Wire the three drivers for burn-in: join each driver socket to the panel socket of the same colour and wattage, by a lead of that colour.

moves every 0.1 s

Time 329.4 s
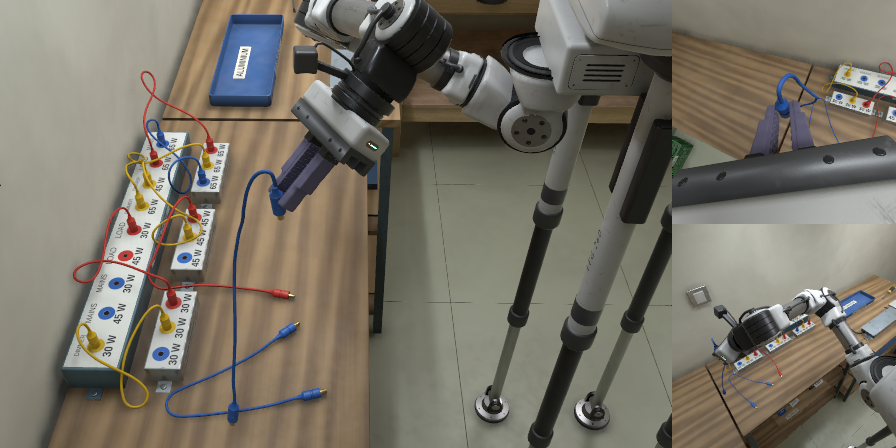C543 R483634407436568464452501588014e497630508

R524525556501507498500e505513542
R516541546501508498500e503519536
R508554533501509498500e503518528
R498563518501509499500e506507522
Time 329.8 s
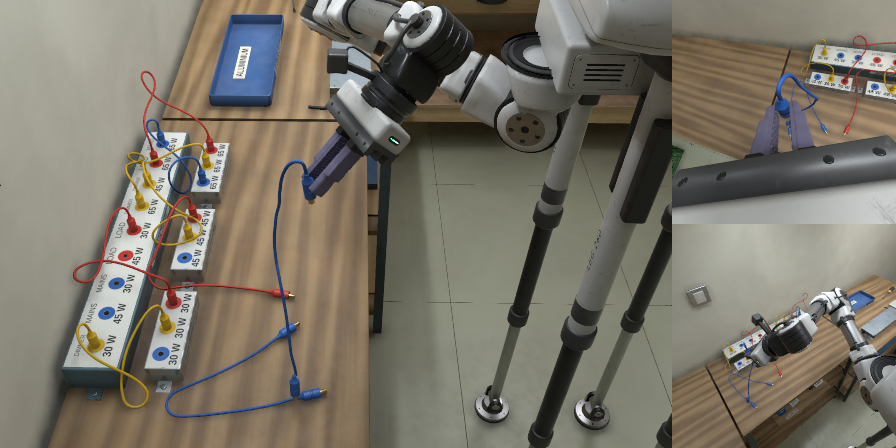C543 R490649426434569471461501592014e499636523

R491566507501509499500e503504511
R485566501501509499500e496511499
R480564499500509500500e490521493
R471560499500509500500e490523493
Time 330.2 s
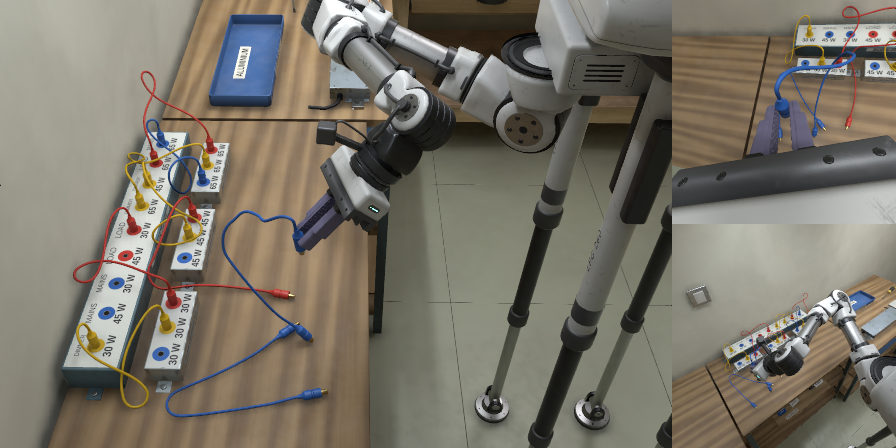C543 R484676427431570481474500596014e498641524

R464555499500509500500e491523494
R456549500500509501500e492524495
R449543500500508501500e494521495
R443537501500508501500e494527497
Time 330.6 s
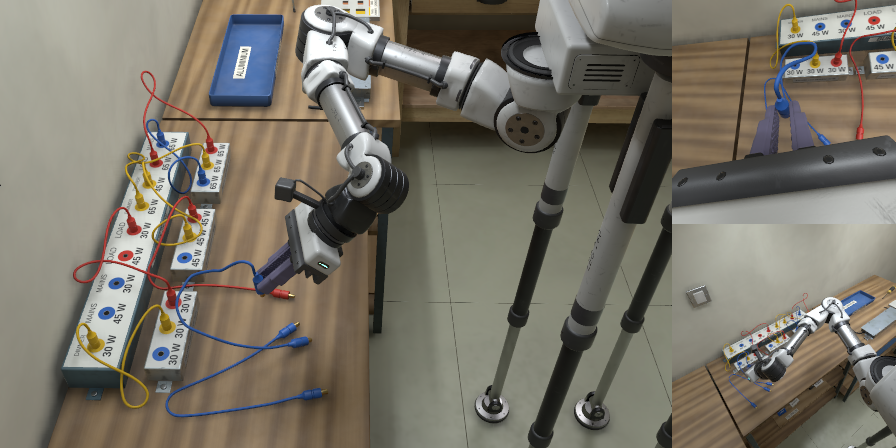C543 R467696427429569490486500599014e494650522

R441534501500508501500
R441533501500508502500
R441533501500507502500e495521491
R445533501499506502500e495521488
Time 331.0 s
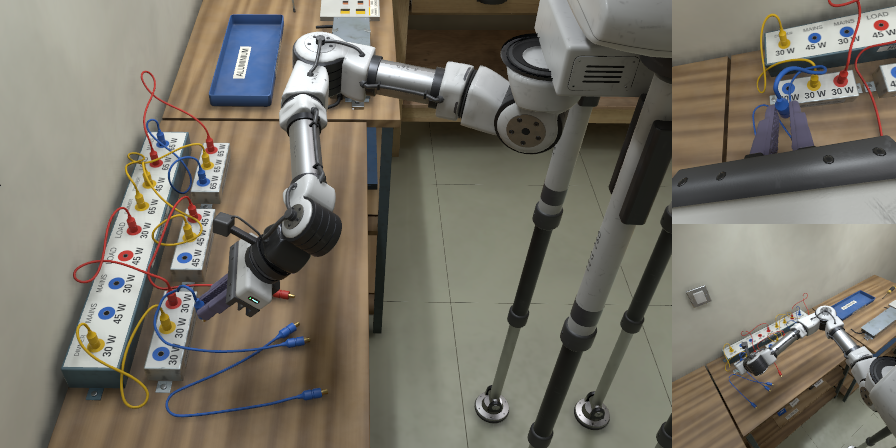C543 R443710428427568498497500600014e492661519

R451533501499504501500e495521489
R462532501500503501500
R473531500
R484517500
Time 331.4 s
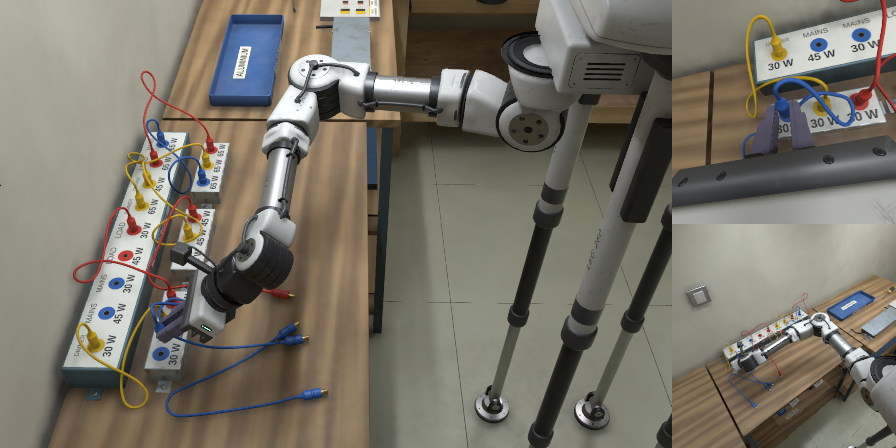C543 R427724428426567501502500600014e490669514

R494506500
hold
hold
hold
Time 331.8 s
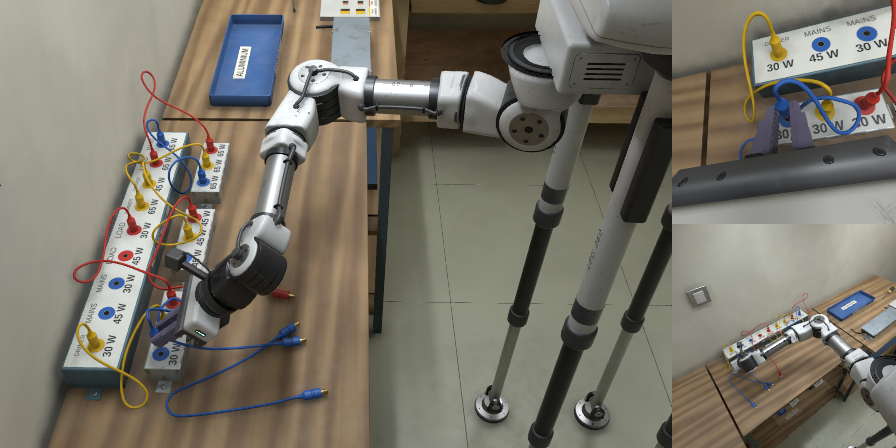C543 R426725429426567501501500600014e490670514

hold
R500504499500500503500e500501500
R501509499500500505500e500504499
R501511499e500506499
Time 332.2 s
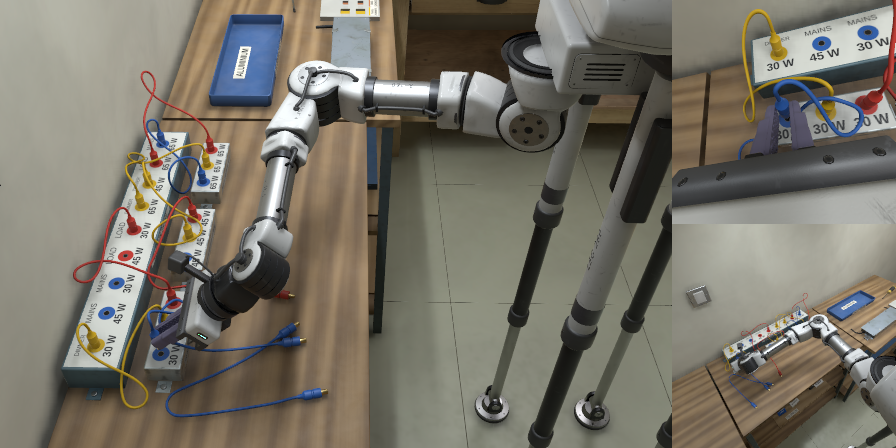C543 R426726428424565501501500600014e490671514

R500509499e500505499
R500507500e500504499
R500506500e500502499
R500506500e500503499
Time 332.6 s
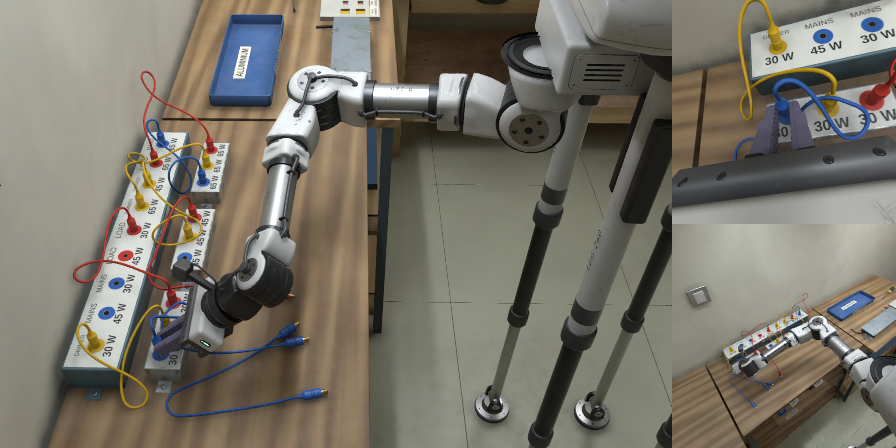C543 R426730428423564501501500600014e490673513

R500505500e500503499
R500504500e500501500
hold
hold
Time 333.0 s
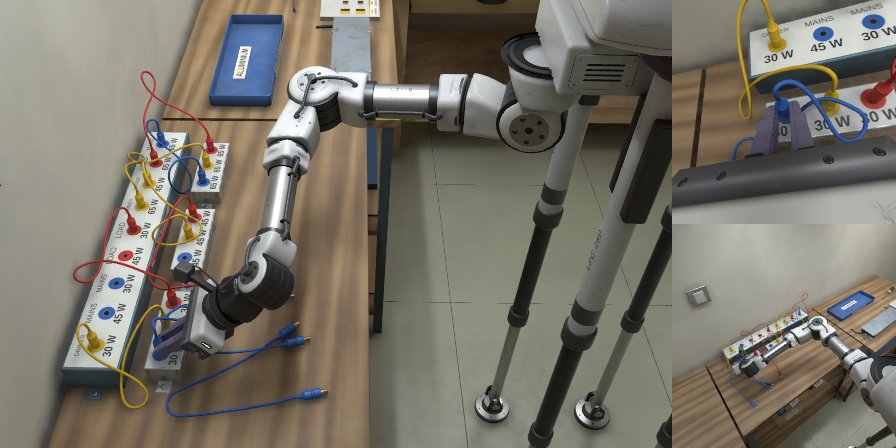C543 R426731428423563501501500600014e490673513

hold
R500506500
R500509500
R500511500
